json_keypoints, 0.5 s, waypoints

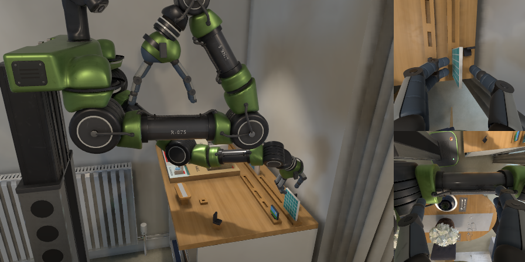R 243 -234 1441, 0 0 -100, 100 0 0, 126, tips 0 -75 146, 12 74 147, -12 74 147. L 763 -32 985, 25 30 -92, 97 -8 24, 37, tips 0 28 145, 12 -26 146, -12 -27 146. Base. Camera 164 -939 1636, 21 90 -37, 97 -23 1
{"right": {"points": [243.0, -234.1, 1561.0, 169.7, -234.5, 1441.1, 315.8, -234.4, 1440.8], "thumb": [0.0, -74.8, 145.6], "index": [11.5, 73.6, 146.7], "middle": [-11.5, 73.6, 146.7]}, "left": {"points": [733.4, -67.4, 1095.7, 791.0, -34.2, 991.7, 735.5, -29.6, 978.2], "thumb": [0.0, 27.8, 145.2], "index": [11.5, -26.4, 146.2], "middle": [-11.5, -26.8, 146.4]}, "base": [0.0, 0.0, 0.000]}

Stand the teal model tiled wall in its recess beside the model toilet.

{"right": {"points": [243.0, -239.7, 1560.0, 169.7, -239.7, 1440.2, 315.8, -239.7, 1439.9]}, "left": {"points": [733.0, -71.7, 1095.3, 790.7, -38.0, 991.7, 735.9, -33.3, 978.2], "thumb": [0.0, 27.9, 145.2], "index": [11.5, -26.6, 146.1], "middle": [-11.5, -26.9, 146.3]}, "base": [0.1, -1.9, -0.001]}
